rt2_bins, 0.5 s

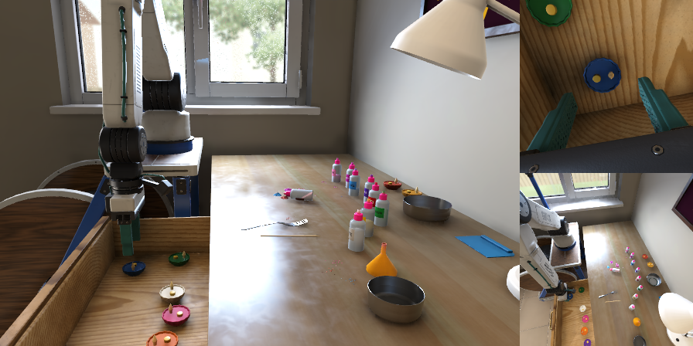R 204 -448 697, 0 0 -100, 0 -100 0, 66. Camera 392 -1225 1046, 12 96 -24, 99 -12 1

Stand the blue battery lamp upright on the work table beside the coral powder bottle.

0 128 133 88 128 128 128 101
